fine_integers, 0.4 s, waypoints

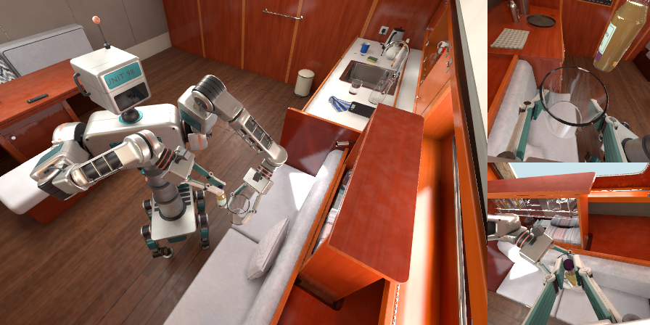R 498 316 239, 27 74 -62, 94 -34 0, 18. L 508 376 62, 45 -67 -59, -83 -55 -1, 80. Camera 914 286 842, -63 17 -76, 23 97 3
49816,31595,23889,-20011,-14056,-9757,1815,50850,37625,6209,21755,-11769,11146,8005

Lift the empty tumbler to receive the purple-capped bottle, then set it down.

49765,31527,23926,-20000,-14052,-9770,790,50063,31619,5310,20536,-13151,10513,6772
